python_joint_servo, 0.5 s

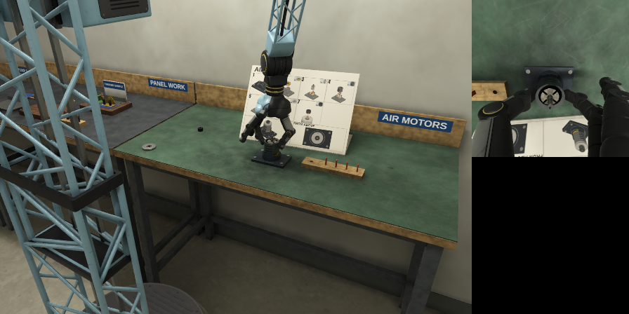R joints 52 77 24 106 -92 21 -46, 534 -267 77, 1 4 -100, -2 100 4, 47, tips 0 -37 175, 30 99 175, 0 33 178, -30 99 175. Torso joints 918. Camera -506 -778 625, 75 47 -47, 53 -85 -2
arm.servo_j([0.914, 1.352, 0.418, 1.841, -1.600, 0.371, -0.801])
arm.gripper.move(0.047)
arm.move_thumb(0.000, -0.037, 0.175)
arm.move_index(0.030, 0.099, 0.175)
arm.move_middle(0.000, 0.033, 0.178)
arm.move_ring(-0.030, 0.099, 0.175)
torso.move(0.918)

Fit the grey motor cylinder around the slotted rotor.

arm.servo_j([0.911, 1.355, 0.415, 1.836, -1.602, 0.368, -0.798])
arm.gripper.move(0.050)
arm.move_thumb(0.000, -0.039, 0.175)
arm.move_middle(0.000, 0.035, 0.178)
